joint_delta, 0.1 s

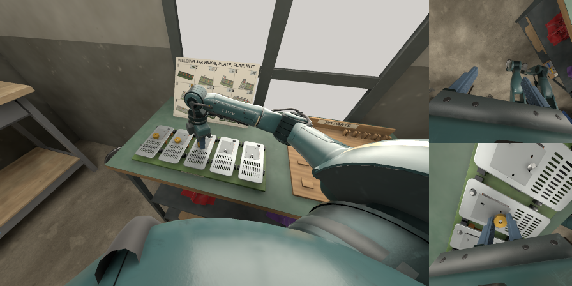R joints 63 31 -63 89 -114 101 140, 502 -159 52, 0 0 -100, -100 0 0, 25. L joints 138 83 -120 130 -75 99 44, 309 331 209, 0 0 -100, -5 -100 0, 94. Torso joints 373. Base. Head -25 46. Camera 102 -34 482, 63 -30 -72, -43 -90 0

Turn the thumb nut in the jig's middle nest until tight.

R501500500500501501500511
